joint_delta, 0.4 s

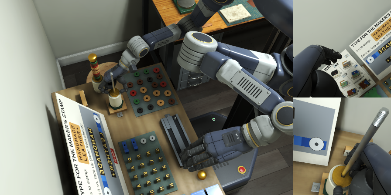R joints 52 25 -67 92 17 -60 42, 549 -163 925, 10 36 -93, 96 -27 0, 30, tips 17 16 107, 16 78 108, 6 43 72, -10 40 62, -21 39 56. L joints -23 104 67 120 -61 -115 -94, 420 320 1261, 25 -4 -97, -95 16 -26, 96, tips 15 12 123, 21 -106 124, 4 -106 125, -13 -107 122, -28 -104 102. Torso joints 692. Base. Camera 669 549 2022, -19 -50 -85, -94 35 0

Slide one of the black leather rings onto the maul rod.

R526497497518520488470494t500505499i500495500m500500502r500501503l500500503 L500500500500500500500500 B500500500
